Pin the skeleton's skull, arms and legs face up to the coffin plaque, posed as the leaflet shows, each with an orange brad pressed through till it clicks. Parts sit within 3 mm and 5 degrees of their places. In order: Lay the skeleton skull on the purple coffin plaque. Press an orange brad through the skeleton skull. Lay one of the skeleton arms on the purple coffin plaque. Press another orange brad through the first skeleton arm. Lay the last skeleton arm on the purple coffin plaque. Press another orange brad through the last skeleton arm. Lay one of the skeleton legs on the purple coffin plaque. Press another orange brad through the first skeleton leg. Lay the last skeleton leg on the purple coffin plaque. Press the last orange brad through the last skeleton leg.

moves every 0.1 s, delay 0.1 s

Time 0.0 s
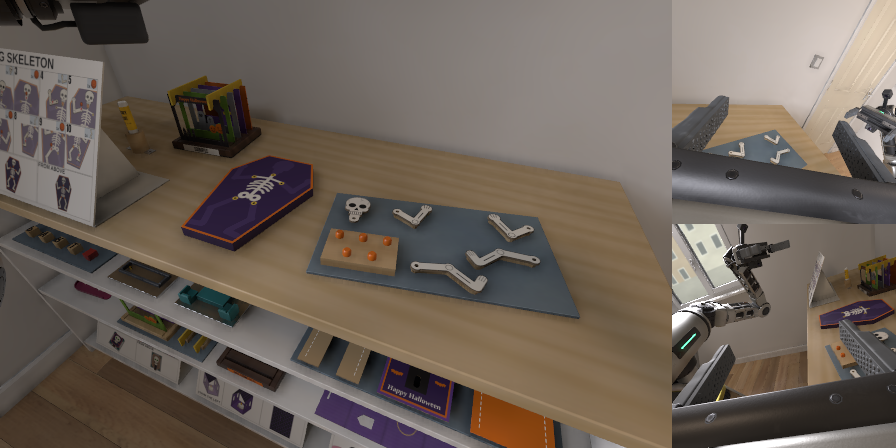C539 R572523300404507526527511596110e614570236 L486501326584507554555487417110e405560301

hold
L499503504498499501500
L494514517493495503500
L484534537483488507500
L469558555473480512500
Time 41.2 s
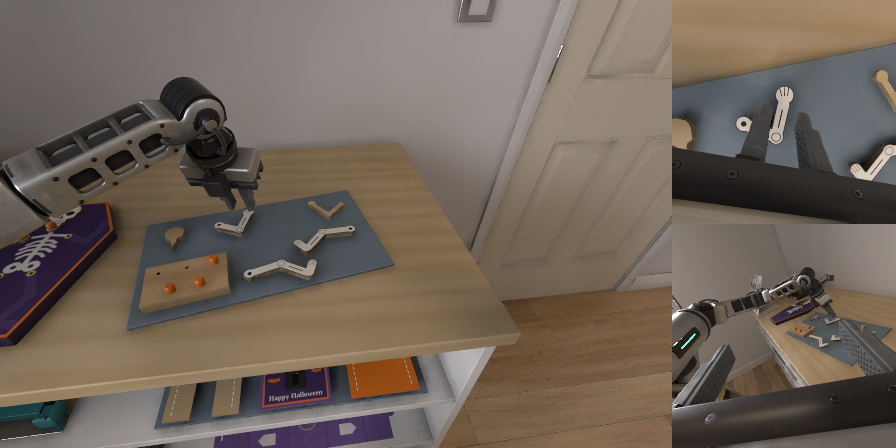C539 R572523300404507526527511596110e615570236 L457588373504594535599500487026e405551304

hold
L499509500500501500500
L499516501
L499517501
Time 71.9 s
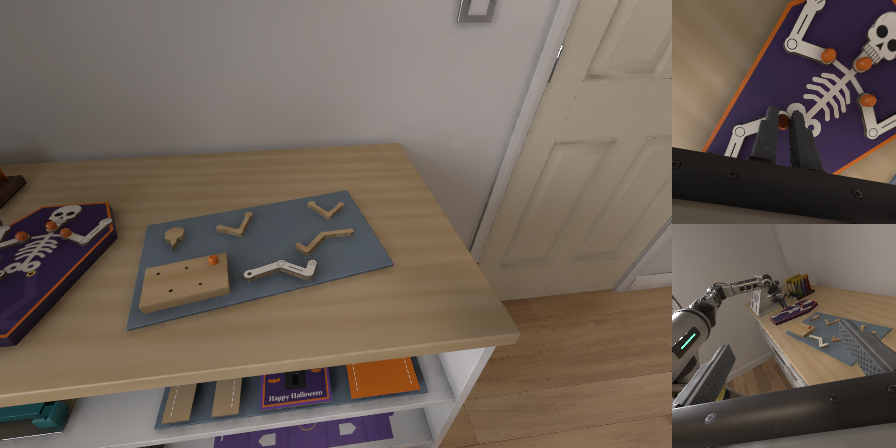C539 R572523300404507526527511596110e614570236 L368589339479594527578500563013e371527254

L500503500
L500504500
L500505500
L500506500
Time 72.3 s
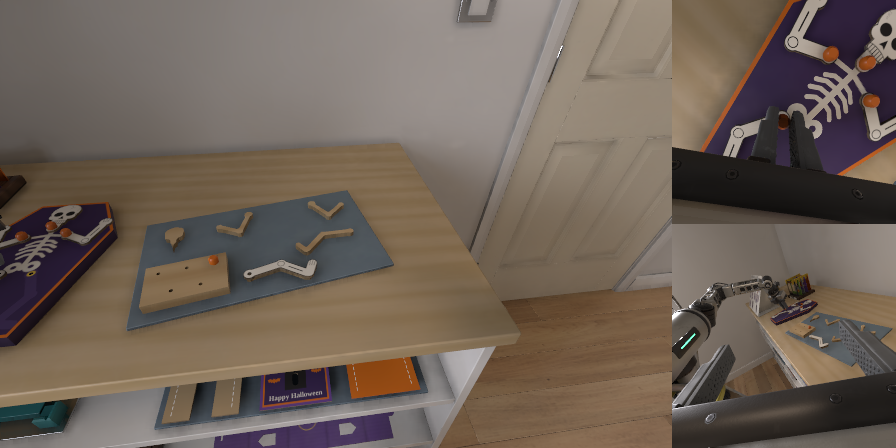C539 R572523300404507526527511596110e614570236 L368590339479594527578500563013e371527254

L500506500
L500507500
L500507500
L500507500
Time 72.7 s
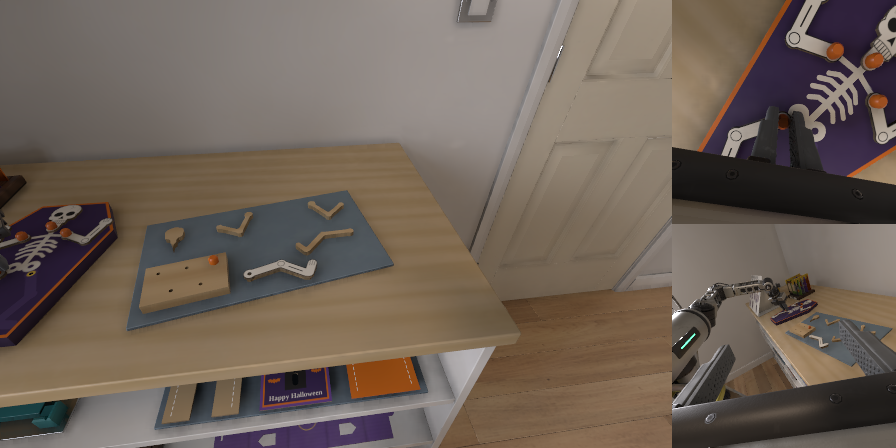C539 R572523300404507526527511596110e614570236 L368593339479594527578500563013e371527254

L500508500
L500510500
L500511500
L500511500
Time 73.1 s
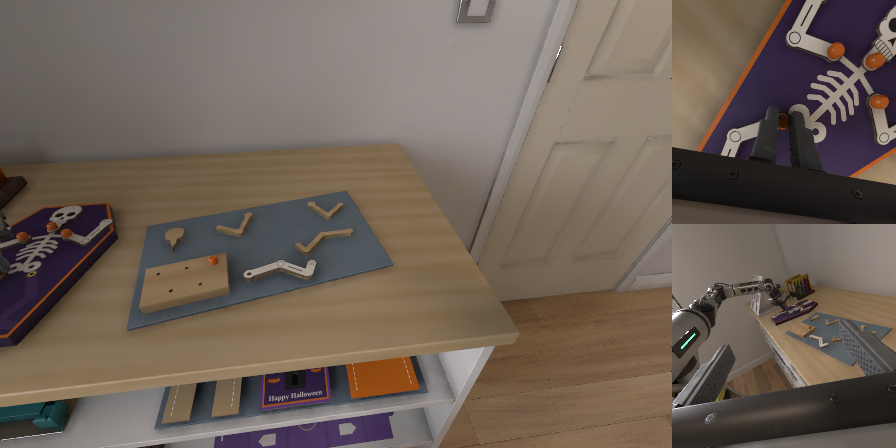C539 R572523300404507526527511596110e614571236 L367594340478594528577500563013e371527255

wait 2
L500507500
L500503500
L500500500
L500498500
hold
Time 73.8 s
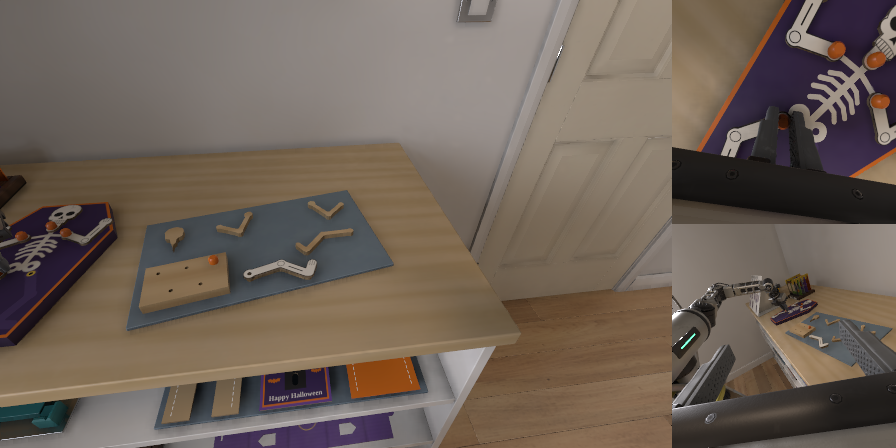C539 R572523300404507526527511596110e614571236 L368593339478594527578500563013e371527254

hold
L500497500500500500512
hold
hold
hold
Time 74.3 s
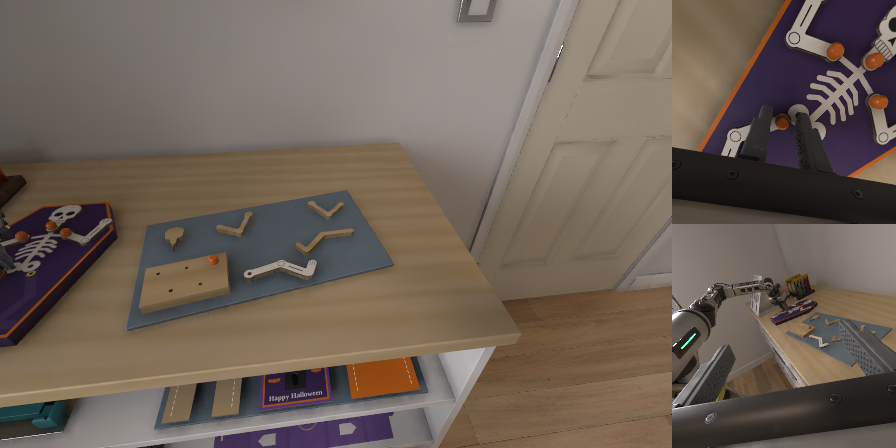C539 R572523300404507526527511596110e615570236 L368593339479594526578500563025e371527254

L500501500
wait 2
L501492500
L504482500
L515475501500498500500
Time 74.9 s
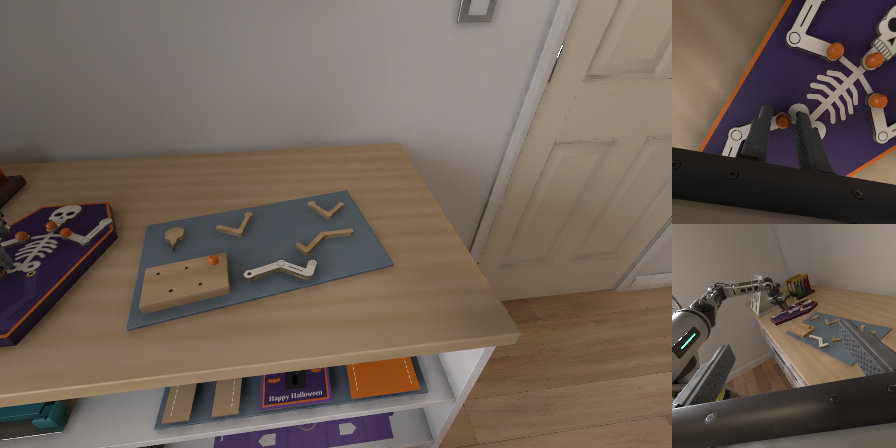C539 R572523300404507526527511596110e615570236 L368592339479594526578500563025e371527254

L529474502500497500500
L543483502499495500500
L551494502499494499500
L554500503499494499500
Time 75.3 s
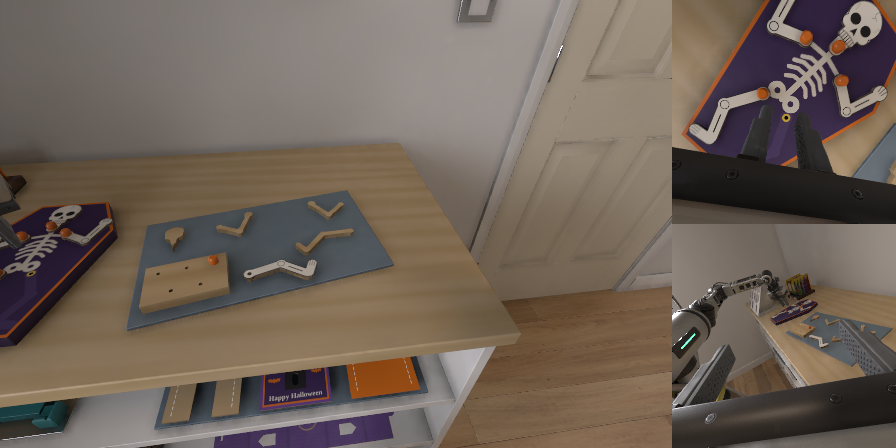C539 R572523300404507526527511596110e614570236 L380582339478594525575500567025e371528256

L554501502499494499500
L555501502500494499500
L555500503500494500500
L555500503499493500500e518516542
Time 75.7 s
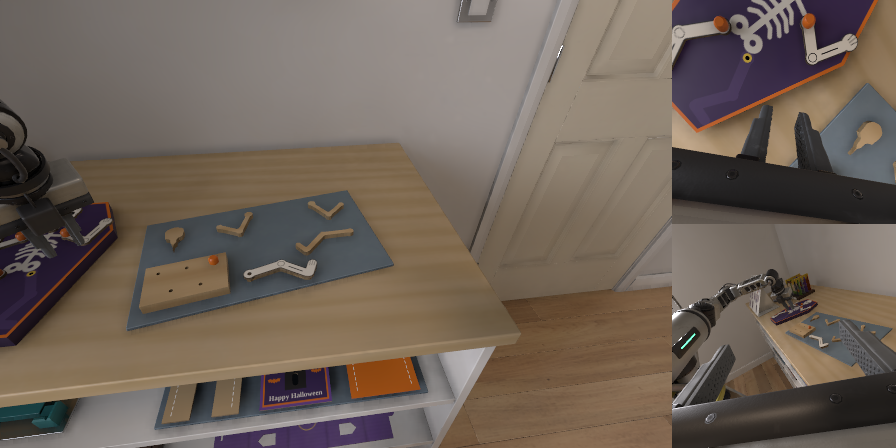C539 R572523300404507526527511596110e614570236 L403582340477595522568500573025e374534269

L555500502499493499500
L554500502500494499500
L555501502499494499500
L555501502499494499500e535505541
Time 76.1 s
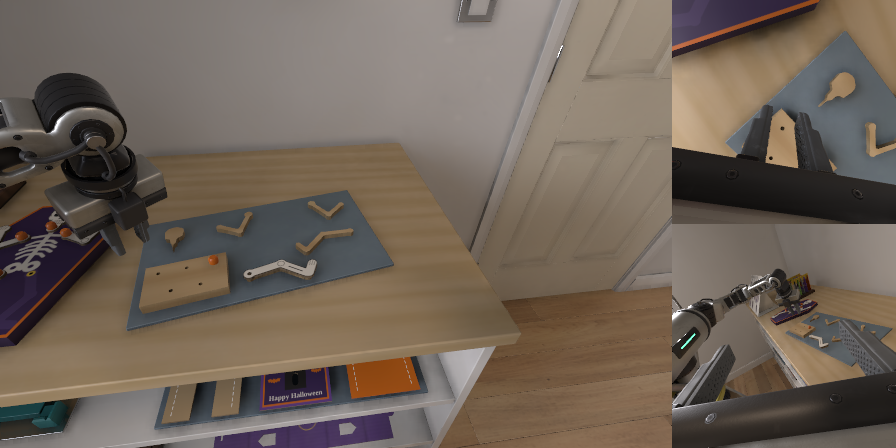C539 R572523300404507526527511596110e614570236 L427582340475595520561500579025e384541287

L555501502499494499500e534493537
L555500502500494499500e537487535
L555500502500494499500e541483533
L555500502500494499500e542479529
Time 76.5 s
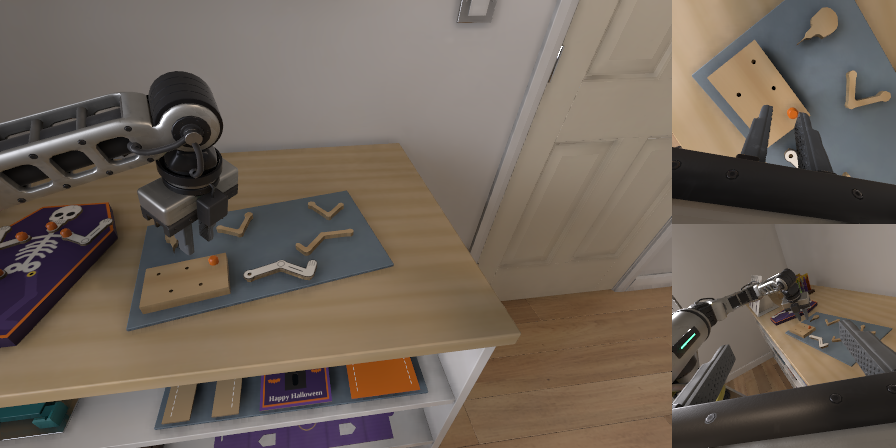C539 R572523300404507526527511596110e615571236 L451582341474595516553500585025e400540303

Re501499499 L554501502499494499500e544476525
Re501500499 L549505502499494499500e543480520
L541509502500494499500e537491514
L526513501e524501508
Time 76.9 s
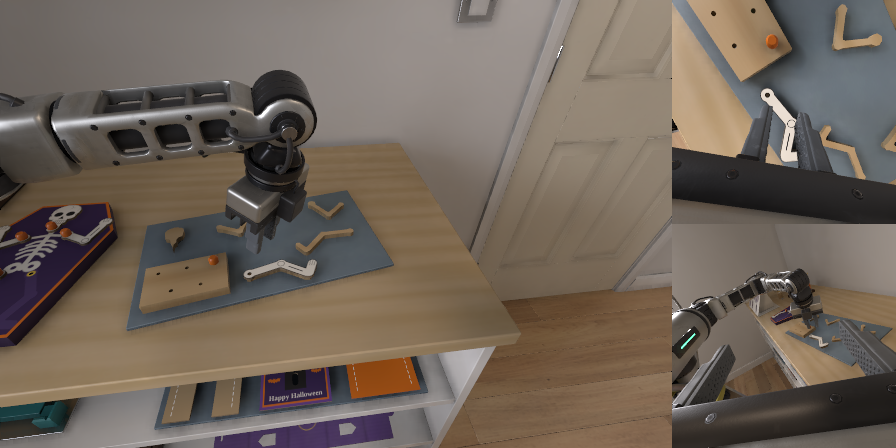C539 R572523300404507526527511596110e615570236 L472582341473595513546500589025e419531314

L512516500500499499500e510504503
L504511500e503505501
L501504500
L500501500
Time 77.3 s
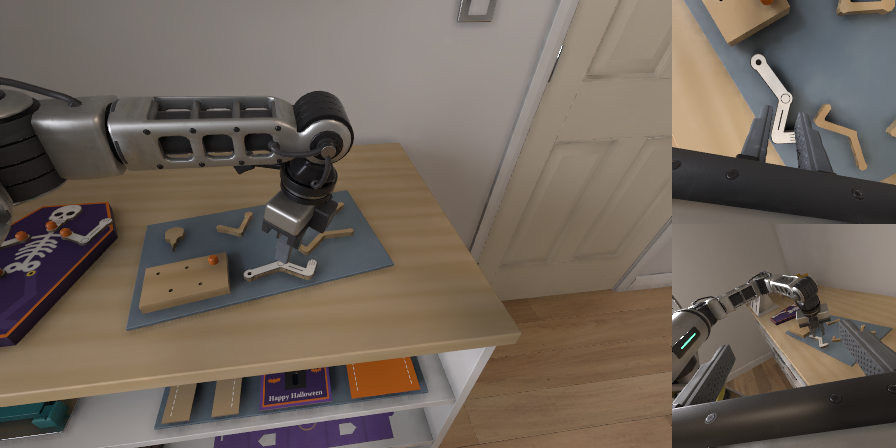C539 R572523300404507526527511596110e615570236 L482588342474596512542500591025e426532316

hold
hold
L499508500
L499516500
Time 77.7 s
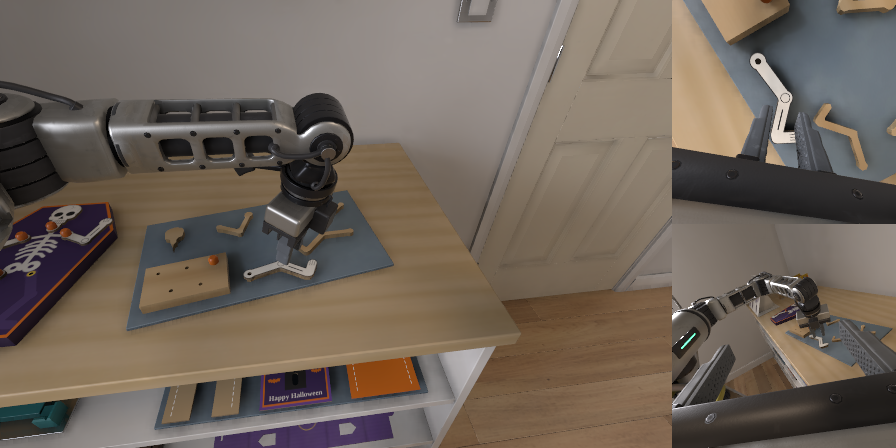C539 R572523300404507526527511596110e615570236 L482589342474596512542500591025e426532316

L499518501
L499514501
L500508500
L500504500
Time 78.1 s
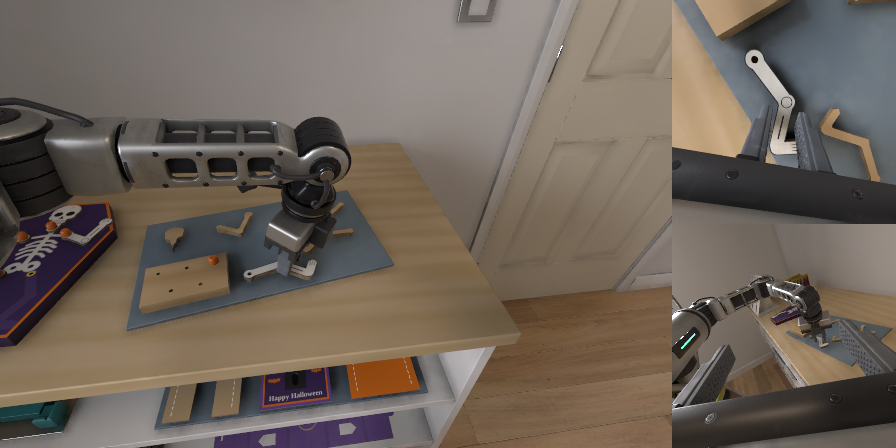C539 R572523300404507526527511596110e615570236 L481595342474596512542500591025e426535316

hold
hold
L500500500500500500475
hold
hold
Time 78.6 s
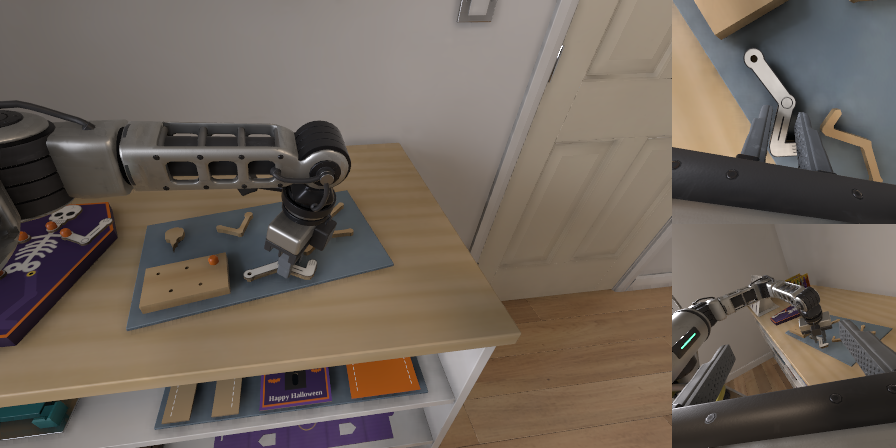C539 R572523300404507526527511596110e615570236 L481596342474596512542500591025e426536316

hold
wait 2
L500491499
L499481499
L493472499500502500500
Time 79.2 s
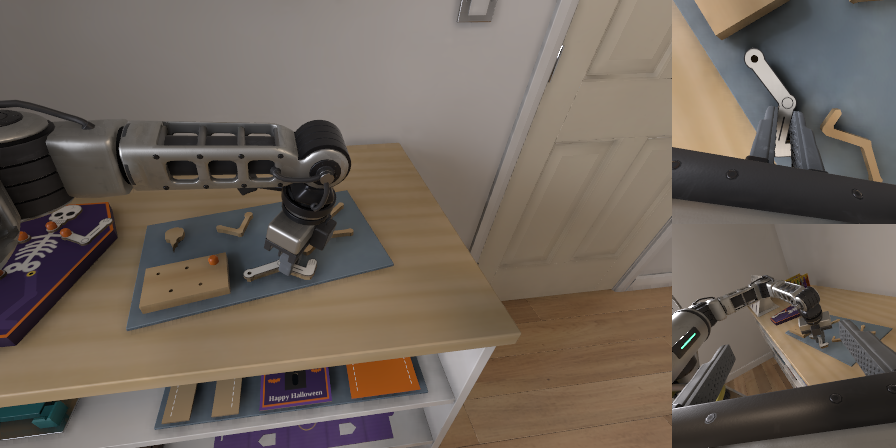C539 R572523300404507526527511596110e615570236 L481596342474596512542500591015e426535316

L484469498500504500500
L474476495500510500500
L466487494500516500500
L460495493499518500500
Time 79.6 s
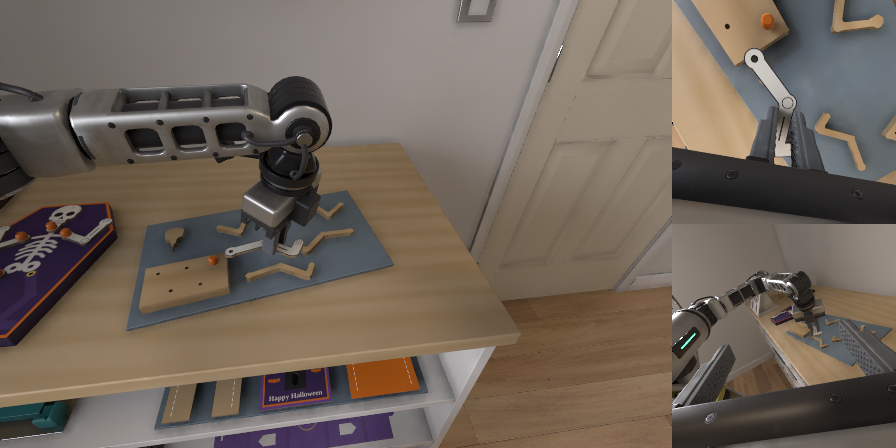C539 R572523300404507526527511596110e615570236 L475583341475596515549499587015e418530314

L456499493499518500500
L455500492500519500500
L455500491500519501500
L455500491500519501500
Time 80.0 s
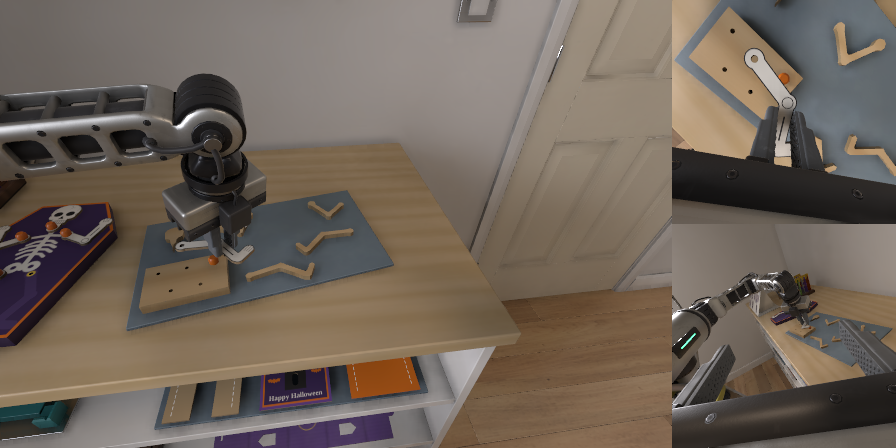C539 R572523300404507526527511596110e615570236 L459582338480596520569500573015e399530303

L455500492500518500500
L455500492500518500500
L456500491500519500500
L456500491500519501500
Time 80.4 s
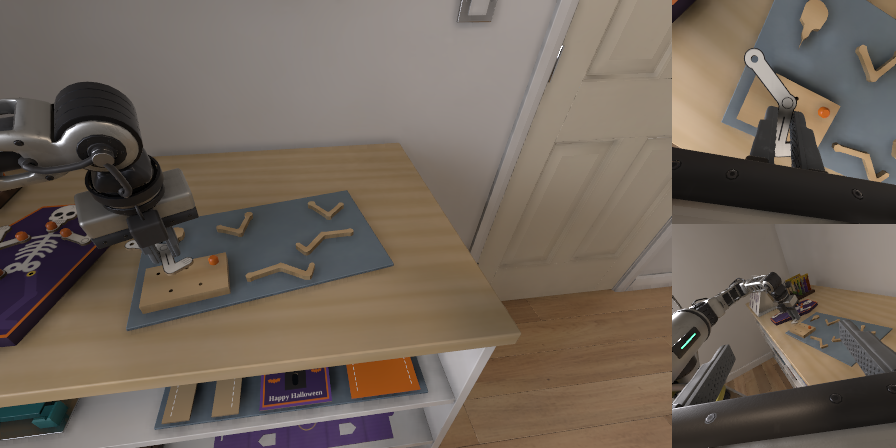C539 R572523300404507526527511596110e615570236 L436582335487596525588499548015e382531284

L455500491500519501500
L455500491499519500500
L455500491500519500500
Re500500501 L455500491500519500500e493507457
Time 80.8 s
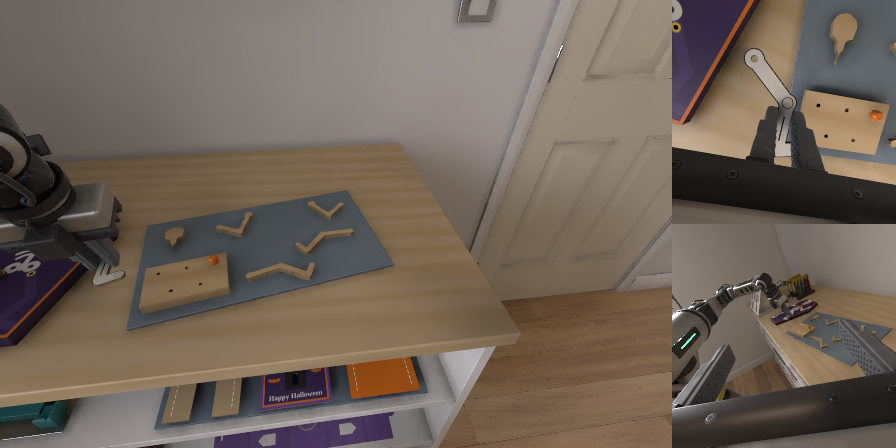C539 R572523300404507526527511596110e615570236 L417582331494596528598500521015e372533262

L456501491500519501500
L457502492500519501500
L459503492500518500500
L466509493500516500500
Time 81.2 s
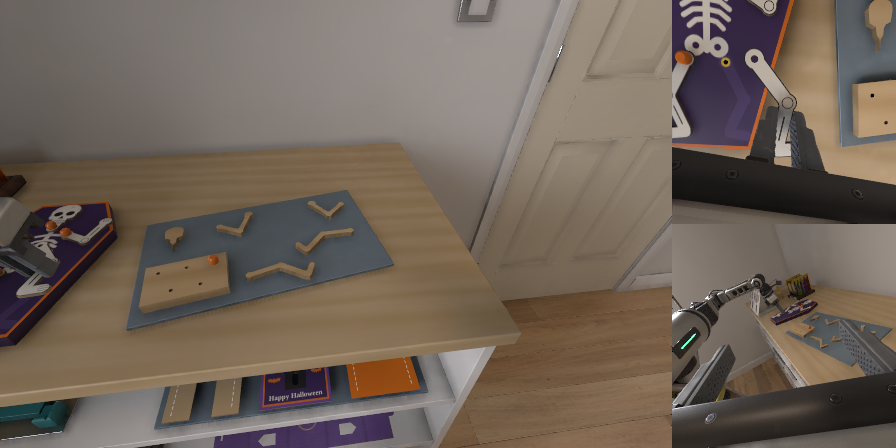C539 R572523300404507526527511596110e615570236 L398582327502596529600500493015e370535245

L475516495500513501500
L486519497500508501500
L494517498
L498510499500501500500e500502499
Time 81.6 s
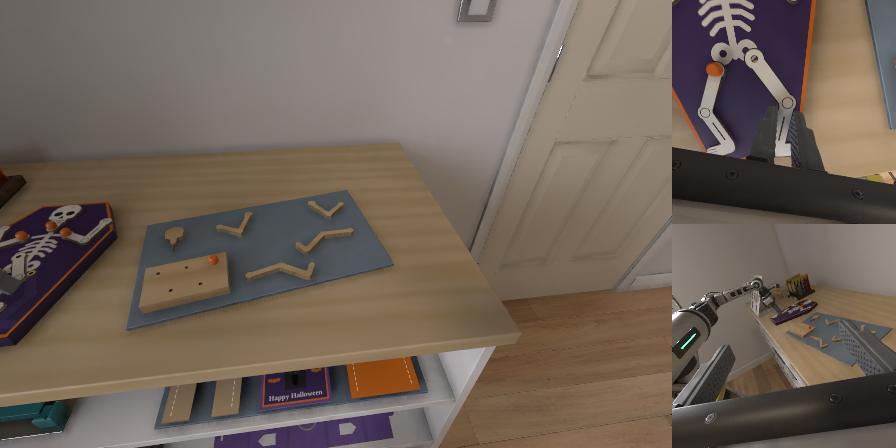C539 R572523300404507526527511596110e615570236 L387588325507596528597500474015e370535239

L499504500e500503499
L500501500e500502499
Le500500499
hold
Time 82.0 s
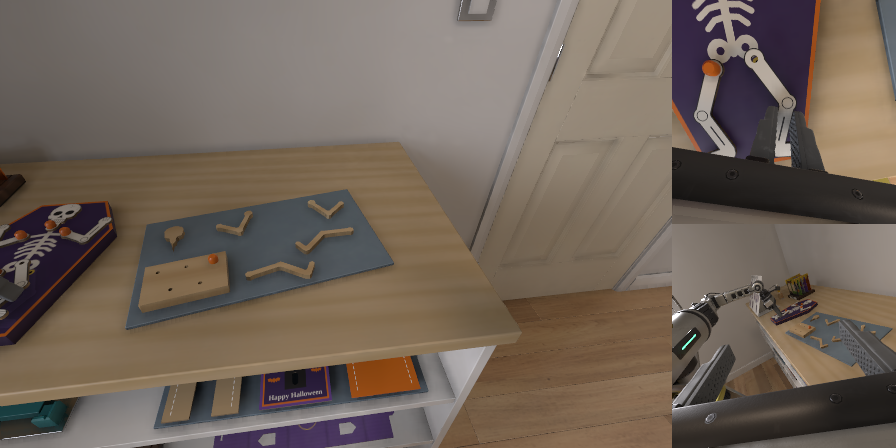C539 R572522300404507526527511596110e615570236 L386590325508596528596500473015e370535239

hold
hold
L500504500
L501508500
L501510500
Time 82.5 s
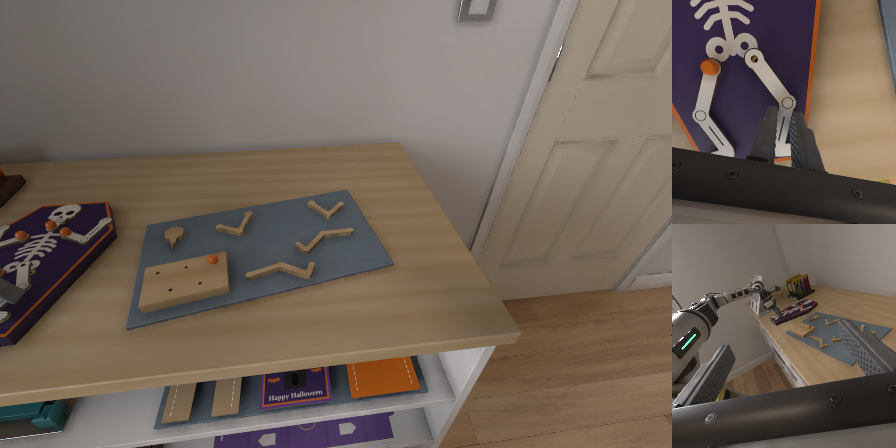C539 R572522300404507526527511596110e615570236 L386591325508596528596500474015e370535239

L500508500
L500505500
L500503500
hold
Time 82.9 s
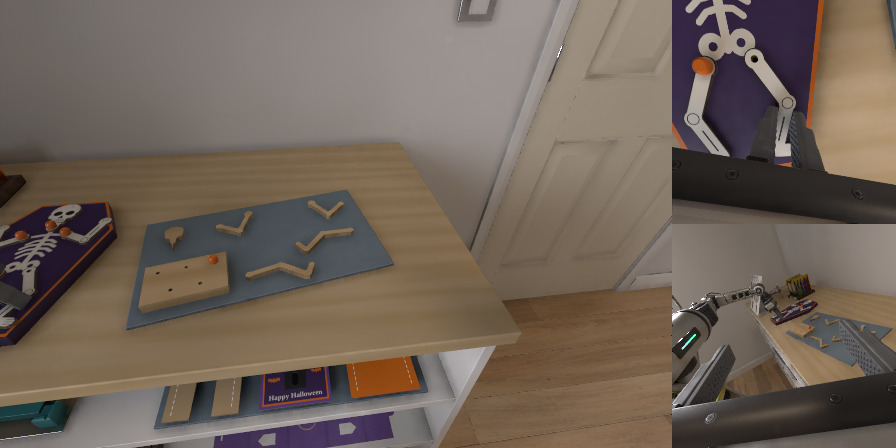C539 R572522300404507526527511596110e615570236 L386594325508596528596500474015e370535239

hold
L500501500500501500510
hold
hold
hold
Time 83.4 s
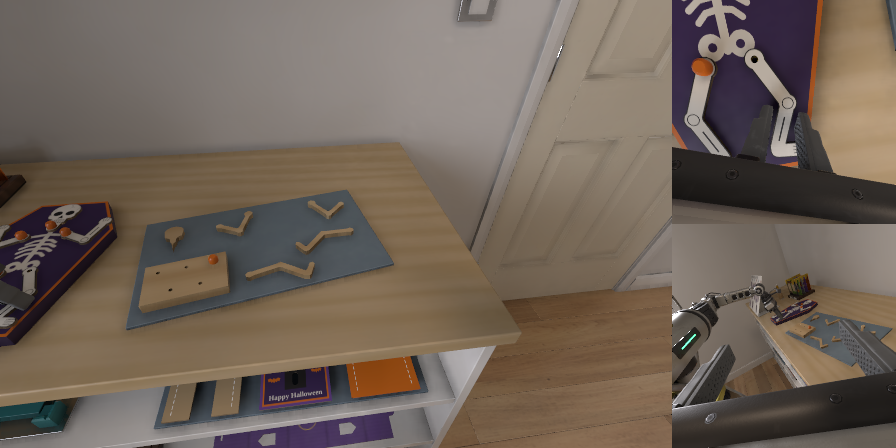C539 R572522300404507526527511596110e615570236 L386594325508596528596500473025e370535239

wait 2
L500492500
L502481500500499500503
L512471504
L524468508500498500500
